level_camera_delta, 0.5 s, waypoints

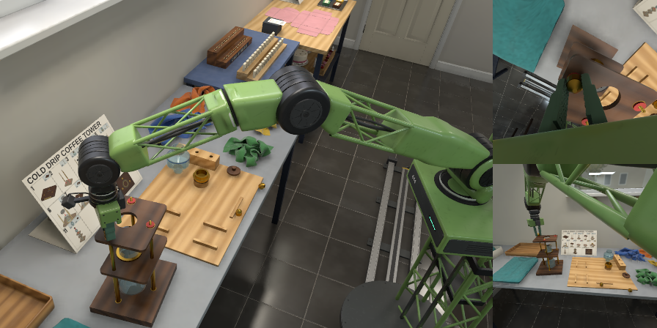R -259 869 747, 0 100 0, -47 0 88, 22. Base. Camera 1189, 7 63 78, 99 -10 0

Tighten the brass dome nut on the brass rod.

R500500500500500500515 B500499500
